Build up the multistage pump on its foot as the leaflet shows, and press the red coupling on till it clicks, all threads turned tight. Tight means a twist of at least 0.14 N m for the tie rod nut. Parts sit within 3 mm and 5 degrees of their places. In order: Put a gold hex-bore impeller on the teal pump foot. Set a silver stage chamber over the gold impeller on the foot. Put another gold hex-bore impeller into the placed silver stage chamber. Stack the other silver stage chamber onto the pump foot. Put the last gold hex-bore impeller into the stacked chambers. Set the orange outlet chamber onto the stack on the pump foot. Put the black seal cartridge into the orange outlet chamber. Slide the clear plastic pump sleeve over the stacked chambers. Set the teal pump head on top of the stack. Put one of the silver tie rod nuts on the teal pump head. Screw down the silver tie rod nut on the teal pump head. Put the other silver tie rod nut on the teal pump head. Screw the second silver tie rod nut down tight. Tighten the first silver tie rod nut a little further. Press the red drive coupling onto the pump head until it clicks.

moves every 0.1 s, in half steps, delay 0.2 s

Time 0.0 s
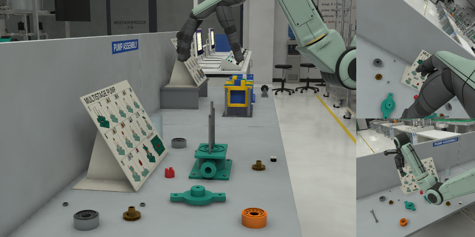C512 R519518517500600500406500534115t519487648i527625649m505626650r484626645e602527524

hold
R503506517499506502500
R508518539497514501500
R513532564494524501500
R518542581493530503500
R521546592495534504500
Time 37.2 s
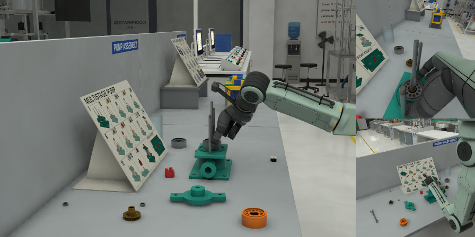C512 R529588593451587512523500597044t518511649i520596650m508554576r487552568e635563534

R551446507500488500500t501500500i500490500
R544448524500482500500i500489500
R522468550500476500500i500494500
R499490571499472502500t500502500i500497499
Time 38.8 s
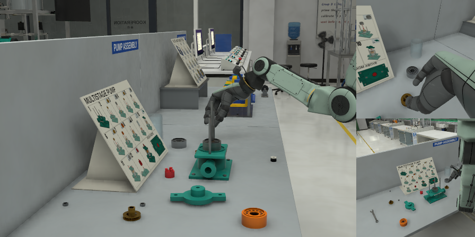C512 R528585644454585473450500586017t520530649i520580650m508552590r487548580e621555565

R499544502m500500501r500500501
R499522497
hold
hold
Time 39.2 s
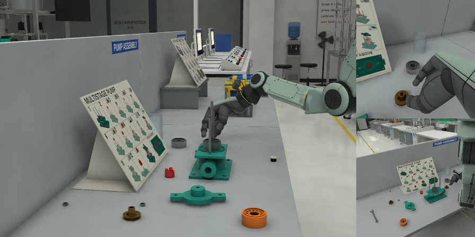C512 R527598648456585470443499582014t520532649i520579650m508552590r487549580e619553570

hold
R493504493500508500500
R487508487498518499500
R482512481498528499500
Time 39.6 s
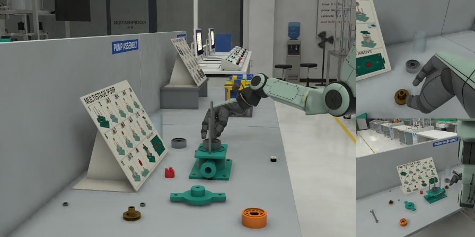C512 R527598648456585471444499583014t520532649i520579650m508552590r487548580e619553568

R477514480500532500500
R480518480500530500500
R482518484502524501500
R489524491500514500500
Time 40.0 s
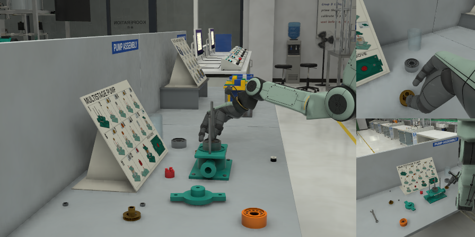C512 R523601645452585478460500592014t520532649i520579650m508552590r487548580e619555563

R496524495
R498516499500502500500
hold
hold
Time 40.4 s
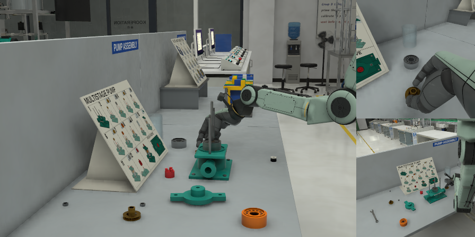C512 R521606642449585484471501596014t520532649i520579650m508552590r487548580e619556559

Rt499502500i500498500
Rt500505500i501494500
Rt500505500
Rt500505500i501494500
Rt500504500i501494500
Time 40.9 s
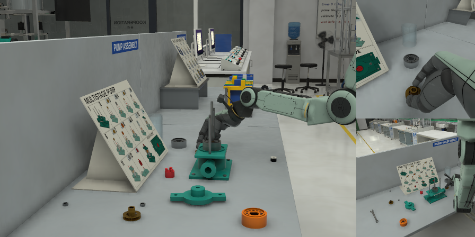C512 R520606642449585485471500596009t520535649i521576650m508552590r487548580e619556559

Rt499505500i500494500
Rt500502499i500497499r500500499
Rt501506498i501494498m500500498r500500498
Rt501509497i501493497m500499496r500500496
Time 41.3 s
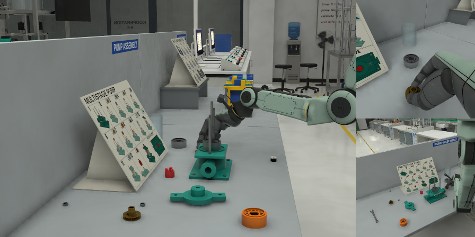C512 R520606642449585484471500596005t520538649i522571651m508552590r487548580e619556559

hold
Ri501492498m500500496r500500496
Rm500500496r500500497
Rm500500496r500500497
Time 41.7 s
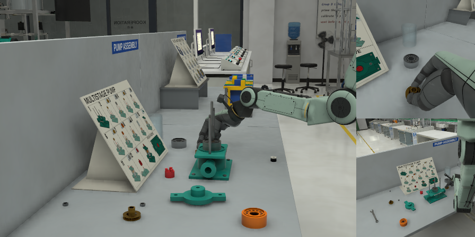C512 R520606642449585484471500596004t519538649i521570650m508552587r487548577e619556559

R500496500m500500496r500501497
R500478500
R500456500t501509498m500500496r500501497
R500440500
